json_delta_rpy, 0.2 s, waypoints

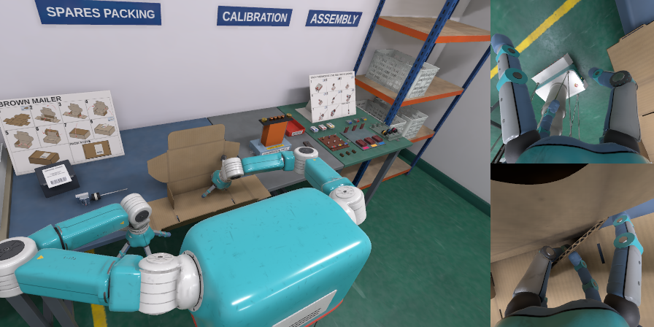R 529 -83 808, 52 5 -85, -76 -43 -48, 0, tips 0 -10 124, 76 0 122, 0 1 120, -76 0 122. L 330 274 805, 1 0 -100, 98 21 1, 66, tips 0 40 123, 94 0 111, 0 -40 123, -96 0 109. Base. Camera -255 329 1663, 64 -45 -63, -48 -87 14

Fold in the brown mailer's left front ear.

{"right": {"position": {"x": -0.4, "y": -0.9, "z": -10.1}, "rotation": {"roll": -0.1, "pitch": 0.3, "yaw": 0.0}, "thumb": {"thumb_x": 0.0, "thumb_y": 30.1, "thumb_z": -22.4}, "index": {"index_x": 0.6, "index_y": 0.0, "index_z": -0.4}, "middle": {"middle_x": 0.0, "middle_y": -30.7, "middle_z": -30.7}, "ring": {"ring_x": -0.2, "ring_y": 0.0, "ring_z": -0.4}}, "left": {"position": {"x": 26.5, "y": 4.0, "z": 12.8}, "grip": 0.53, "thumb": {"thumb_x": 0.0, "thumb_y": 0.1, "thumb_z": 0.1}, "index": {"index_x": 3.4, "index_y": 0.0, "index_z": -3.3}, "middle": {"middle_x": 0.0, "middle_y": -0.5, "middle_z": -0.2}, "ring": {"ring_x": -0.9, "ring_y": 0.0, "ring_z": -0.9}}}
